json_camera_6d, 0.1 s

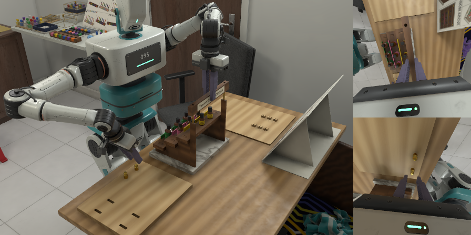R -161 157 1425, 30 57 76, -80 -28 53, 32. L 124 -81 1395, 3 86 51, 80 28 -53, 17. Base. Camera 922, -3 -86 -51
{"right": {"position": [-0.161, 0.157, 1.425], "rotation": [-0.518, 0.770, -0.372, -0.800, -0.284, 0.528], "gripper": 0.032}, "left": {"position": [0.124, -0.081, 1.395], "rotation": [0.598, -0.422, 0.681, 0.801, 0.281, -0.529], "gripper": 0.017}, "base": [0.000, 0.000, 0.000]}

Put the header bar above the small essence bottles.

{"right": {"position": [-0.161, 0.157, 1.425], "rotation": [-0.518, 0.770, -0.372, -0.800, -0.284, 0.528], "gripper": 0.032}, "left": {"position": [0.125, -0.080, 1.396], "rotation": [0.598, -0.423, 0.681, 0.801, 0.280, -0.529], "gripper": 0.000}, "base": [0.000, 0.000, 0.000]}
